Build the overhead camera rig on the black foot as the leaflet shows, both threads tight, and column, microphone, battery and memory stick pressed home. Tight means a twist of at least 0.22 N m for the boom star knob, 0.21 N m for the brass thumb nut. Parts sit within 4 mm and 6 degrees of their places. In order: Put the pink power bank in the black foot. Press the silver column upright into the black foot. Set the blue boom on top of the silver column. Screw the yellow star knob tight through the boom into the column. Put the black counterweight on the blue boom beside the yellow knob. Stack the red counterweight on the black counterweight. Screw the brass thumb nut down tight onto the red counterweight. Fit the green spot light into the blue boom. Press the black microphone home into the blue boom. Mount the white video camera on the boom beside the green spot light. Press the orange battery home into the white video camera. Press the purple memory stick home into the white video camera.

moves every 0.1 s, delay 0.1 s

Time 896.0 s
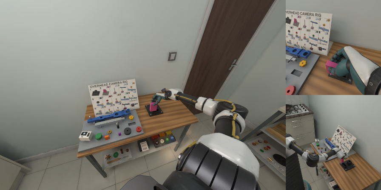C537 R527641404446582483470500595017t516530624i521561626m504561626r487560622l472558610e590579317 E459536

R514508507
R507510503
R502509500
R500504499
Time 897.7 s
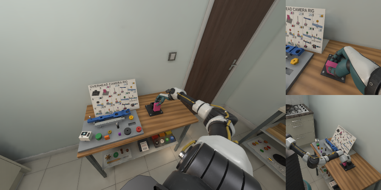C537 R534647408446582482470500595017t516530624i521561626m504561626r488560622l472558610e586588317 E459536

R498502501502495500500
R497502501
R498503500
R499503498
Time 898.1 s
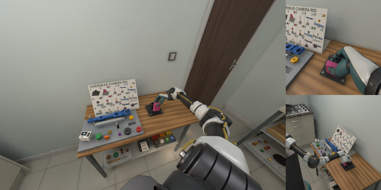C537 R534649409446582482465498594017t516530624i521561626m504561625r488560622l472558610e583592318 E459536

R500503498
R500503498500500500500
R499503499
R499502499t499522492
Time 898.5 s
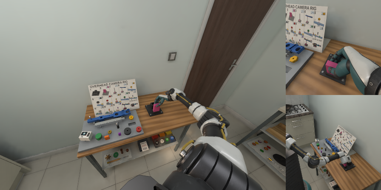C537 R534651409446582481465498594017t516530624i521561626m504561625r488560622l472558610e581594318 E459536

R500502498
R500503498
R500503498
R499503498
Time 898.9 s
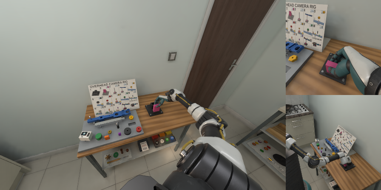C537 R534653409446582481465498594017t516530624i521561626m504561625r488560622l472558610e580596318 E459536

R499502498
R499502499
R500502499
R500503498
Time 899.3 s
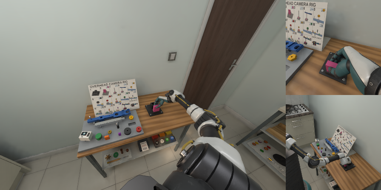C537 R534655409446582481465498594017t516530624i521561626m504561625r488560622l472558610e579597318 E459536

R500503498
hold
R499498498
hold
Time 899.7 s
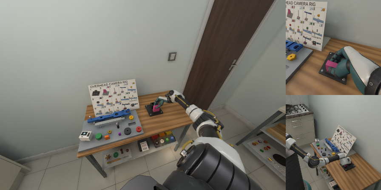C537 R534656410446582482465498594016t516530624i521561626m504561625r488560622l472558610e578598319 E459536

R499498499
hold
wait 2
Rt498515496i499491497m500496499r500497499
Rt500503499i500498499m500499499r500499500
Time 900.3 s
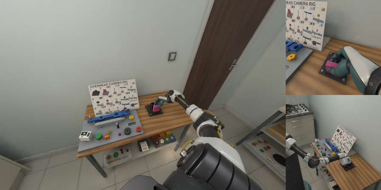C537 R534656410446582481465498594017t516529624i521561626m504561626r488560622l472558610e578598318 E459536

R499497498t500499500i500502500m500502500r500502500l500502500
R499496498t500497500i500504500m500504500r500504500l500504500
R500490498t500494500i500508500m500508500r500509500l500509500
R499484498t500492500i500509500m500509500r500511500l500512500
R497480497t500496500i500506500r500508500l500510500
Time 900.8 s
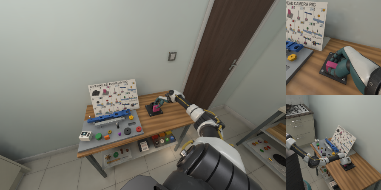C537 R534655409446582481465498594026t516525624i521566626m504566626r487565622l472562610e579597318 E459536

R492479496l500508500
R480482492501500500500
R468486487502500501500
R458489483503501501500
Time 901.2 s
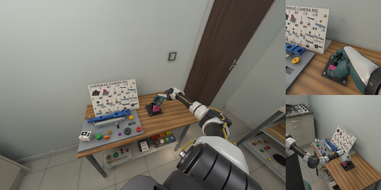C537 R530647408447583482465498594036t516521624i521572626m504572626r487573622l472574610e583592317 E459536

R452492482503501501500
R449495481503501502500
R450496482
R450497482503501501500
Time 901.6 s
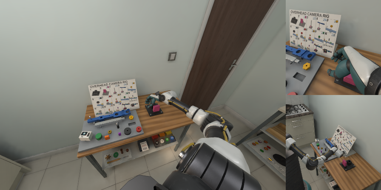C537 R511645401445582486466494594036t516521624i521572626m504572626r487573622l472575610e583597314 E459536

R449499482503501501500
R449500481503500501500
R449501481503500501500
R451503481503501501500
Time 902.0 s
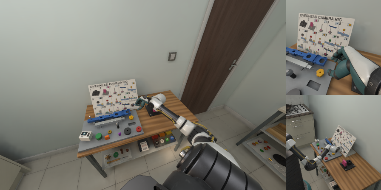C537 R490644394443582489467490594036t516521624i521572626m504572626r487573622l472575610e570615309 E459536

R451504481503501501500
R450504481503501501500
R450505482503500501500
R451507482503500501500
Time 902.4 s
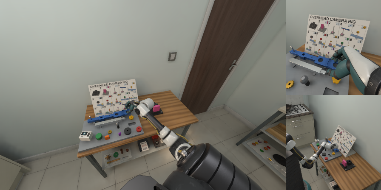C537 R469646386442581493468485594036t516521624i521572626m504572626r487573622l472575610e548630301 E459536

R451508481503501501500
R452509481502501501500
R453510481502501501500
R458510484503501501500
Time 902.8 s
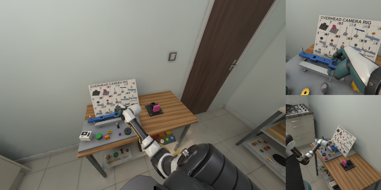C537 R448650379441581496469482593036t516521624i521572626m504572626r487573622l472575610e525636291 E459536

R464510485503500501500
R472509488502500501500
R479509491
R486509494
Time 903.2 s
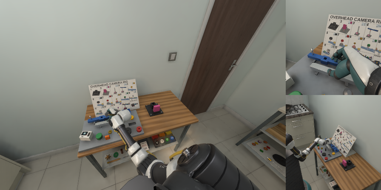C537 R433655374440580500470478593036t516521624i521572626m504572626r487573622l472575610e511636284 E459536

R492509496501500500500
R497507497
hold
hold
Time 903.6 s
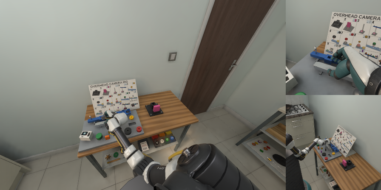C537 R429659372440580500470477593036t516521624i521572626m504572626r487573622l472575610e508635282 E459536

hold
R499505499
R499511500
R499512500
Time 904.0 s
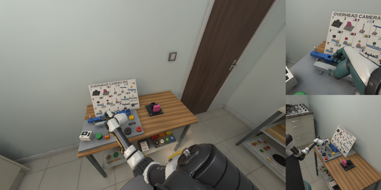C537 R429660372440580500470477593036t516521624i521572626m504572626r487573622l472575610e508635282 E459536

R500510499
R500509499
R500508498
R500504499
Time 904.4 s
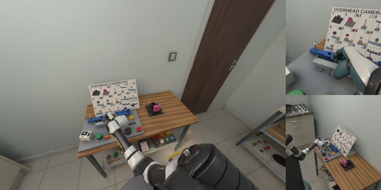C537 R429666372440580500470477593036t516521624i521572626m504572626r488572622l472575610e508635282 E459536

hold
hold
hold
Rt499506500i500494500m500494500r500494500l500496500
hold
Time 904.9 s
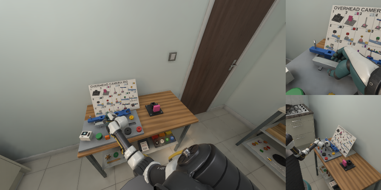C537 R429667372440580500470477593036t516521624i521572626m504572626r487573622l472575610e508635282 E459536

Ri500494500m500494500r500494500l500496500
Rt500504500i500494500m500494500r500494500l500495500
Rt500504500i500499500m500494500r500494500l501494500
Rt500499500m500494499r500494500l501494499
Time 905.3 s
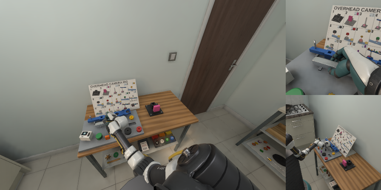C537 R429667372440580500470477593024t515527624i521566626m504565626r487565622l472569610e508635282 E459536

Rt501506499i500494499m500498499r500495499l500492499
Rt502517495i500489497m500497498r500497499
Rt502526491i499486495m500495497r500497499l500497500
Rt502527490i499486495m500494497
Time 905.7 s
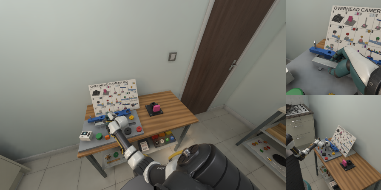C537 R429667372440580500470477593021t515527625i521564626m504562626r487560622l472560609e508635282 E459536

R500495499i499485495r501497499
R500490498m501493498r501496499
R501483499
R503479501501500497500l501499500
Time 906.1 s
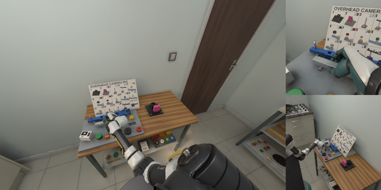C537 R429666372440580500470477593020t516528624i521564626m504562625r488560622l472560609e508635282 E459536

R508475505502500492500
R514471508503500489500
R522468513503500486500
R530467517504500483500
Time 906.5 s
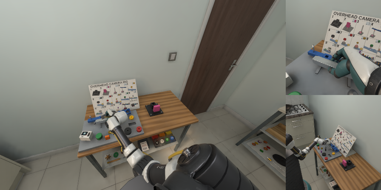C537 R432657374447585502468478592020t516528624i521564626m504562626r488560622l473560609e507635284 E459536

R534467520504499482500t500526491l500499500
R536470520504499482500
R537472521505499482500
R538474521505500481500
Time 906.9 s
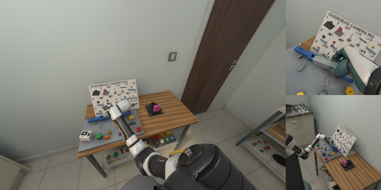C537 R447645383470595507462482591020t516528624i521564626m504562626r488560622l473560609e509632293 E459536

R539476521505500481500
R541478522505499481500
R542480522506499482500
R541483522506500482500
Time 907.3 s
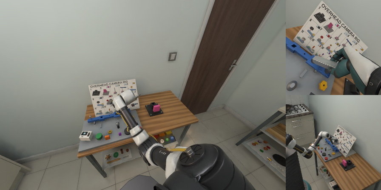C537 R465636393497599514457486589020t516528624i521564626m504562626r488560622l473559609e513627304 E459536

R541485521506500482500
R543487522506499481500t499526491m500494497r500496498l500498499
R544489522506499481500
R544492522507500482500
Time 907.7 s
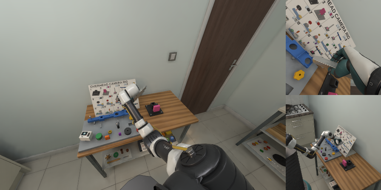C537 R483630403522595522453490588020t516528624i521564626m504562625r488560622l473559609e519624311 E459536

R544495522507500482500
R545499521507499482500
R544502521507499482500
R543506520507499482500
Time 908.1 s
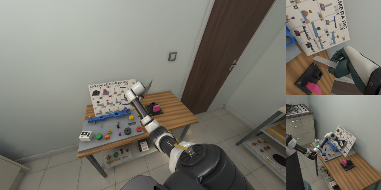C537 R503629414545584531451495587020t516528624i521564625m504561625r487559622l473558609e528622315 E459536

R540511518507499483500
R536515516507500485500
R528516512506500488500t498526491r501498499l500500501
R518516507505499490500
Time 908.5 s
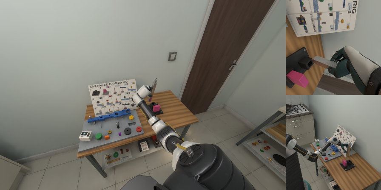C537 R521633422563567539449499586020t516528624i521564625m504561625r487559621l473558609e536622315 E459536

R510516503504499493500
R504515500502500496500
R501510499501500498500
R500504498
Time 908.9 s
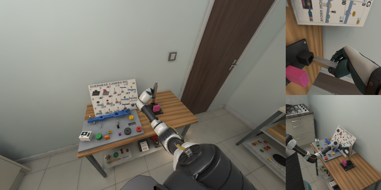C537 R527641425570558542448500586020t515528624i521564625m504562625r488560622l472559610e537623313 E459536

hold
hold
hold
R500498500500501500500
R500500502498501499500
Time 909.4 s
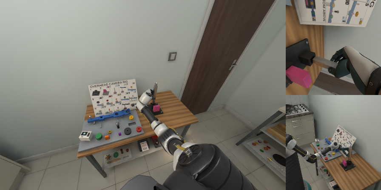C537 R527642425570557543448500586020t515528624i521564625m504562625r488560622l472559610e537624313 E459536

R500501503497502498500
R500502502497502498500
R499502500
R500503499t498526491m500495499r500498499l501498499
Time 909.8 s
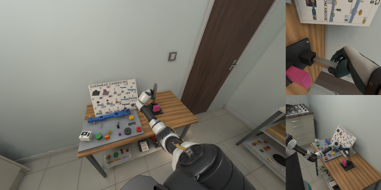C537 R527644427572557539451504587020t515528624i521564625m504562625r488560622l472559610e534622314 E459536

R500503499
R500503498
R500503498
R500503498
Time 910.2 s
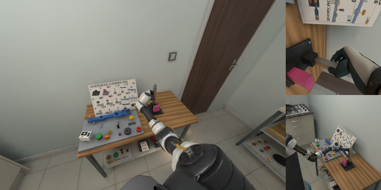C537 R527646427572557538451504587020t515528624i521564625m504562626r488560621l473559609e534623314 E459536

R500503499
R500503499
R500503499
R500503499
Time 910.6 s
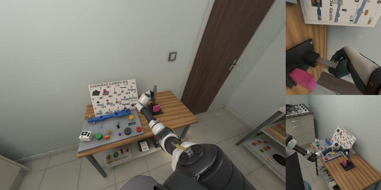C537 R527648427572557538451504587020t515528624i521563625m504562626r488560621l472559609e533623314 E459536

R500504499
R500504498
R499503498
R500503499
